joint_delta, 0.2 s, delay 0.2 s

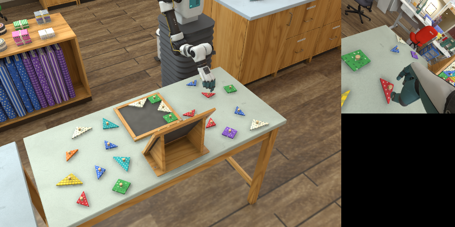R joints 21 -1 99 -2 -83 0, 541 -224 63, -1 0 -100, 100 -1 -1, 22, tips 15 21 124, 15 73 126, 6 44 74, -10 41 66, -21 40 60. Torso joints 403. Base. Camera 1652 -1158 1182, -63 38 -68, 53 85 -2

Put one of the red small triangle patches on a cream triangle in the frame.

R499499497506509495501t500500500i500500500m500500500r500500499l500500500 B500500500
